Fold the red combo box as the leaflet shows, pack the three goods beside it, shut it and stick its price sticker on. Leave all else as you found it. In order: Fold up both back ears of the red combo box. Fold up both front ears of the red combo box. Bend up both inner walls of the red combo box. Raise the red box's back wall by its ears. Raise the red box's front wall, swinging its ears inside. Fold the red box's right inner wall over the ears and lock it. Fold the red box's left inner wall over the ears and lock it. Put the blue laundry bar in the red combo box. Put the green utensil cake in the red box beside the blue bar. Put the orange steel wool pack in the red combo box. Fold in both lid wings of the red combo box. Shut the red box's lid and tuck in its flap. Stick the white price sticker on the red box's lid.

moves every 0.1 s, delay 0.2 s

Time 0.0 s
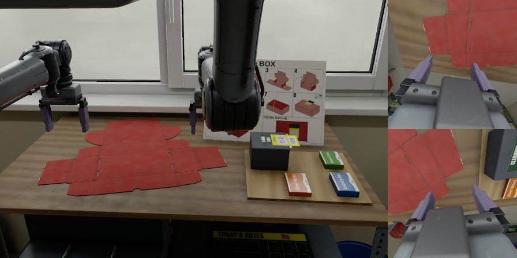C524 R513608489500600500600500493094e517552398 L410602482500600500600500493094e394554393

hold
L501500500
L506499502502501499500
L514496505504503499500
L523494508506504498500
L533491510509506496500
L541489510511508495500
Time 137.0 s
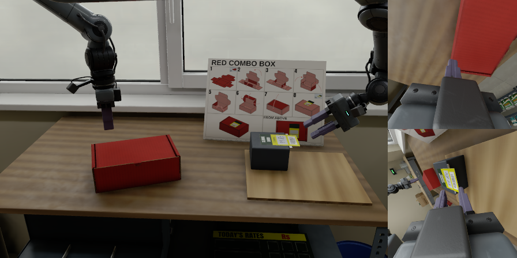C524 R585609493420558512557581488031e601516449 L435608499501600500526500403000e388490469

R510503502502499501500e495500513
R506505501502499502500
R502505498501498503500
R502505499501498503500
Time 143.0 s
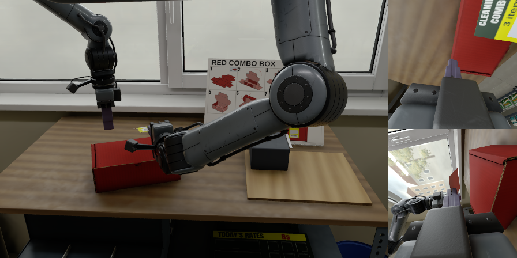C524 R468600479468508594503600493000e541544382 L435608499500600500526500403000e388490469

hold
R500501500
hold
R500501500
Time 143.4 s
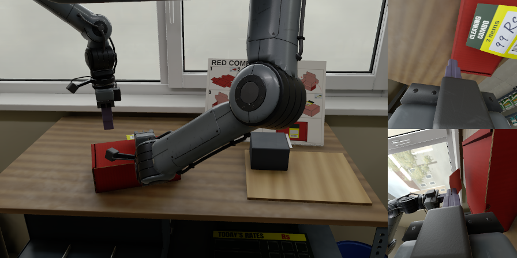C524 R463605478474507596502600493000e530545383 L435608499500600500526500403000e388490469

R501505500
R502510500 L501500500
R501511500 L509501498
R500511500 L519503496
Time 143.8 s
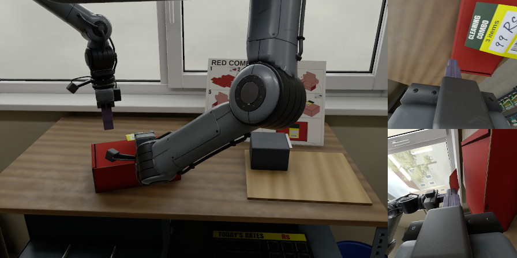C524 R463606478474507596502600493000e530545384 L435608499501600500526500403000e388490469

R501511500e498503510 L529505495
R501509499e500504510 L536507494500499500500
R501508499e499503508 L537508493
R500509497 L533510493
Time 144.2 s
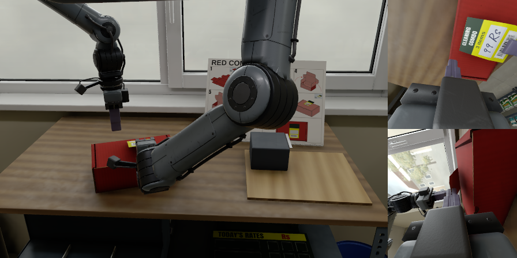C524 R463611478474507596502600493000e528546387 L443610498501600500526500403000e393492470

R500508498 L522514494
R500506499 L510517496
R499504499e500503507 L502515498
R499503499500500500512 L500510499
